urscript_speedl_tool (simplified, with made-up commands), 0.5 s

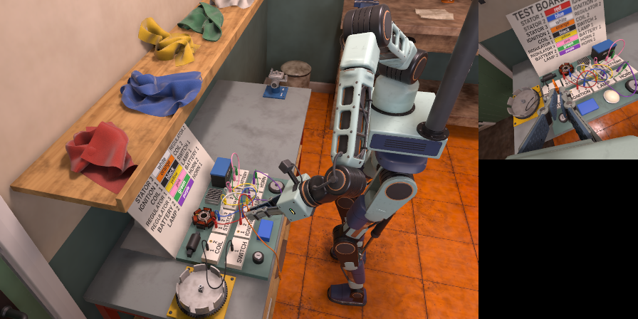R 17 726 613, -67 68 29, 42 3 91, 8. Base. Camera 1721, -2 66 75, 100 3 0

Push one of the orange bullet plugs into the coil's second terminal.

speedl(in_tool([0.034, -0.046, 0.235, 0.14, -0.05, -0.21]), a=5)
rq_move(255)
set_base([0.000, 0.000, 0.000])
